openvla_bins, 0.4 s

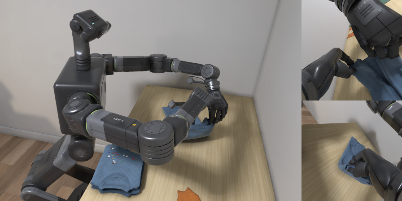R 154 106 1031, 1 85 53, -15 -52 84, 0, tips 16 39 125, 22 53 126, 3 52 126, -12 47 121, -28 49 110. L 282 91 1038, 3 90 44, -16 -43 89, 1, tips 15 -35 125, 21 -51 126, 7 -51 126, -13 -47 122, -27 -49 109. Base. Camera 791, -1 -84 -54

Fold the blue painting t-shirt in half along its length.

123 95 148 122 129 126 0 128 128 128 128 128 128 128 128 128 128 128 128 128 128 128 122 93 148 122 128 127 0 128 128 128 128 128 128 128 128 128 128 128 128 128 128 128 128 128 128
